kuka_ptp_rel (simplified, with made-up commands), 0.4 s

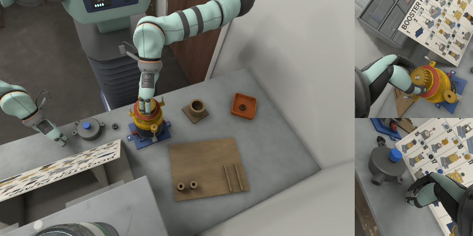R joints 70 90 -106 120 21 -23 83, 413 -332 29, 0 0 -100, 92 39 0, 11, tips 13 27 104, 20 51 105, 5 50 104. L joints 96 41 -77 110 82 -85 97, 491 -19 221, 0 0 -100, -92 39 0, 48, tips 13 -8 105, 20 -68 106, 5 -68 105. Torso joints 228. Base. Camera 803 -100 760, -38 25 -89, 40 91 8

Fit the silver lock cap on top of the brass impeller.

R: GRIP(0.0)
L: GRIP(52.1)
L: SET_thumb({thumb_x 0.9, thumb_y 14.1, thumb_z 1.0})
L: SET_index({index_x 0.3, index_y -6.9, index_z 0.9})
L: SET_middle({middle_x 0.0, middle_y -8.8, middle_z 2.1})
